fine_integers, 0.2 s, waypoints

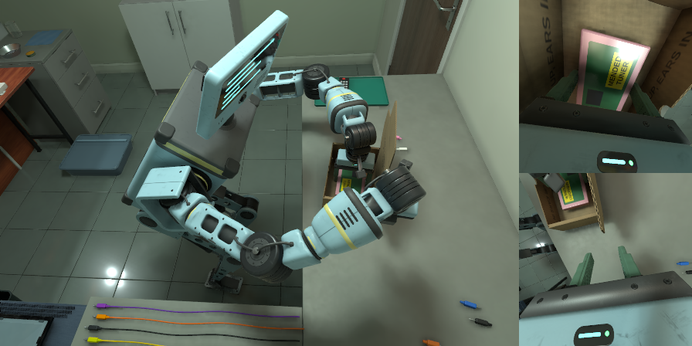R 631 -222 193, 3 35 -94, 100 -7 0, 45. L 568 9 33, 0 0 -100, -100 8 0, 91. Base. Camera 478 -726 927, -19 62 -76, 98 19 -9
63097,-22187,19348,-20987,-19609,-3829,4529,56827,890,3322,21360,-23032,-80,9118,0,0,0

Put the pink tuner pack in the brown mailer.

63068,-22179,19365,-20992,-19607,-3832,4529,56894,949,2222,21419,-23095,-75,8876,-6,-2,0
